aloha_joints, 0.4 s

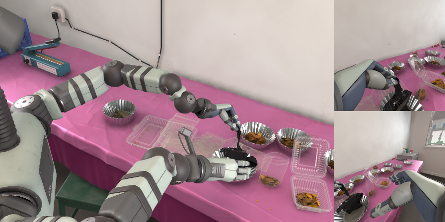R joints 132 38 61 112 41 27 26, 601 -89 238, 46 65 -61, 86 -50 11, 81, tips 13 -10 103, 18 88 104, 3 89 105, -11 90 102. L joints 101 29 90 79 50 36 0, 715 112 186, 54 -49 -68, -76 -64 -14, 0, tips 13 -33 105, 19 -43 106, 3 -40 105, -10 -38 102. Torso joints 561. Camera 308 -646 843, 18 79 -59, 98 -21 1
[1.765, 0.506, 1.562, 1.381, 0.878, 0.635, 0.006, 0.00, 0.013, -0.033, 0.105, 0.019, -0.043, 0.106, 0.003, -0.040, 0.105, -0.010, -0.038, 0.102, 2.302, 0.660, 1.059, 1.952, 0.716, 0.468, 0.453, 1.00, 0.013, -0.010, 0.103, 0.018, 0.088, 0.104, 0.003, 0.089, 0.105, -0.011, 0.090, 0.102, 0.561]

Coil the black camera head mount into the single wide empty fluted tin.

[1.747, 0.562, 1.546, 1.459, 0.859, 0.659, 0.018, 0.00, 0.018, -0.070, 0.083, 0.015, -0.019, 0.092, 0.004, -0.031, 0.099, -0.010, -0.039, 0.102, 2.301, 0.660, 1.059, 1.952, 0.716, 0.468, 0.453, 1.00, 0.013, -0.011, 0.103, 0.018, 0.089, 0.105, 0.003, 0.089, 0.105, -0.011, 0.090, 0.102, 0.561]
